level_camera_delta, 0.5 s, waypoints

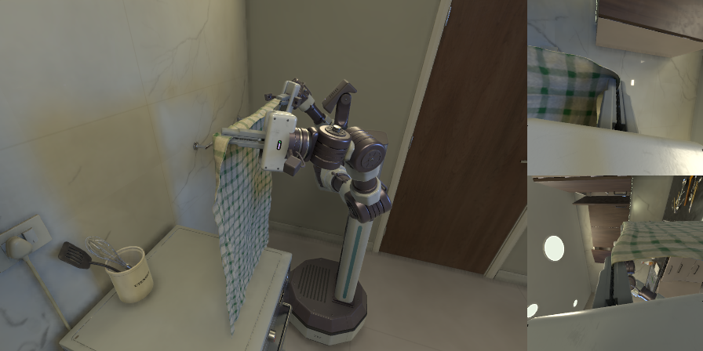R 43 165 789, -37 -14 -92, -29 96 -3, 2. L -86 151 434, -97 -19 -17, 17 -98 11, 2. Camera 1683, 0 48 88, 100 1 0

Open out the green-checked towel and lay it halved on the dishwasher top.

R500500499500500499498 L501501500500500500503
